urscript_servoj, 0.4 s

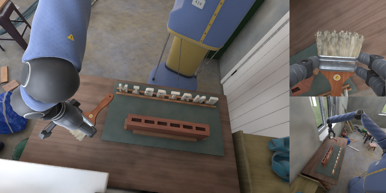R joints 121 14 -142 65 -69 53 -124, 938 -223 162, -17 5 -99, -23 -97 -1, 70, tips 0 -47 176, 15 46 178, -15 46 178. Torso joints 551. Base. Camera 1011 18 736, -44 -14 -89, -45 89 8
servoj([2.1053, 0.2453, -2.4821, 1.1319, -1.1978, 0.9278, -2.1617])
rq_move(138)
set_thumb([0.000, -0.047, 0.176])
set_index([0.015, 0.046, 0.178])
set_middle([-0.015, 0.046, 0.178])
set_torso([0.551])
set_base([0.000, 0.000, 0.0000])

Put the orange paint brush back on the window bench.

servoj([2.0394, 0.3467, -2.4529, 1.0778, -1.1808, 0.7260, -2.5940])
rq_move(162)
set_thumb([0.000, -0.026, 0.172])
set_index([0.015, 0.029, 0.175])
set_middle([-0.015, 0.029, 0.175])
